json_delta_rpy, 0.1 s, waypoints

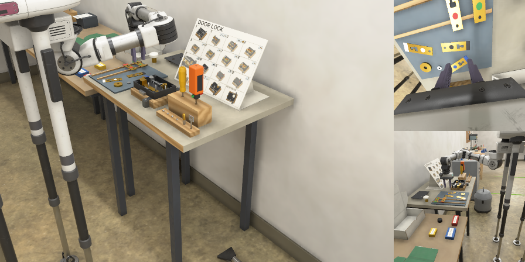R 650 208 978, -1 -1 -100, 100 3 -1, 38. Base. Camera -283 -1424 1691, 53 68 -51, 79 -62 0

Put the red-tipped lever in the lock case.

{"arm": {"position": {"x": 5.6, "y": 58.9, "z": -11.6}, "rotation": {"roll": 0.5, "pitch": -0.3, "yaw": -0.9}}, "base": {"forward": 0.1, "left": 0.1, "turn_left": 0.0}}
